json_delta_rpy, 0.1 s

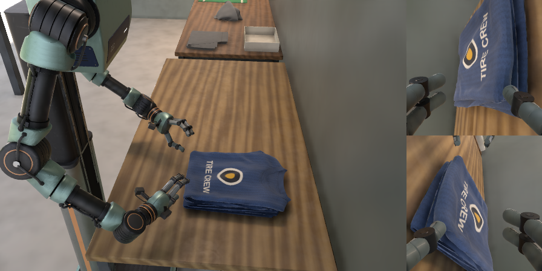R 304 -164 126, 45 87 -20, 34 4 94, 64, tips 0 -41 146, 12 40 147, -12 40 147. L 291 106 121, 78 -54 -32, -38 -1 -92, 65, tips 0 42 146, 12 -40 147, -12 -40 147. Base. Camera 438 -984 924, -6 81 -58, 100 7 0

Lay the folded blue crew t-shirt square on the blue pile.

{"right": {"position": {"x": 1.0, "y": 0.3, "z": 6.2}, "rotation": {"roll": -0.1, "pitch": 1.3, "yaw": -0.2}, "grip": 0.59, "thumb": {"thumb_x": 0.0, "thumb_y": -1.5, "thumb_z": 0.0}, "index": {"index_x": 0.0, "index_y": 1.5, "index_z": 0.0}, "middle": {"middle_x": 0.0, "middle_y": 1.3, "middle_z": 0.0}}, "left": {"position": {"x": 1.5, "y": 0.7, "z": 6.8}, "rotation": {"roll": -0.2, "pitch": 1.1, "yaw": -0.3}, "grip": 0.58, "thumb": {"thumb_x": 0.0, "thumb_y": 1.3, "thumb_z": 0.0}, "index": {"index_x": 0.0, "index_y": -1.3, "index_z": 0.0}, "middle": {"middle_x": 0.0, "middle_y": -1.7, "middle_z": 0.0}}}
